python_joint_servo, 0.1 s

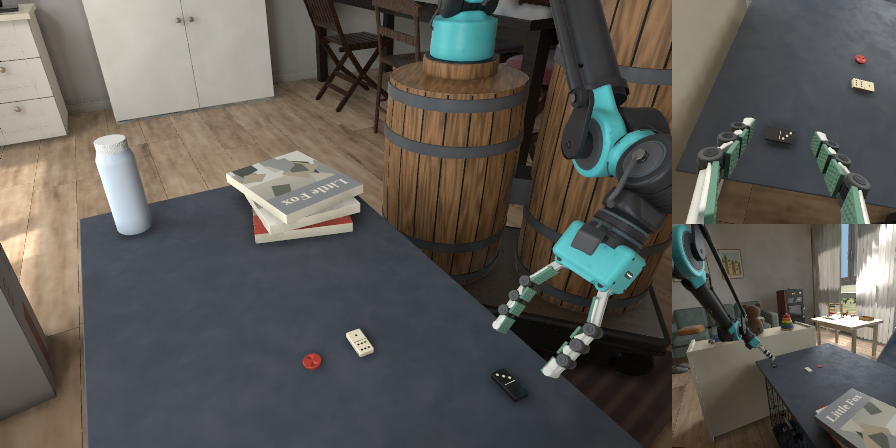R joints -113 72 132 -36 76 -108, 8 828 92, 44 43 -79, 71 -71 0, 74. Camera 89 1315 545, 29 -80 -53, -94 -33 -3
arm.servo_j([-1.964, 1.250, 2.295, -0.629, 1.334, -1.886])
arm.gripper.move(0.074)

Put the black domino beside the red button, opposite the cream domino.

arm.servo_j([-1.956, 1.295, 2.307, -0.627, 1.329, -1.893])
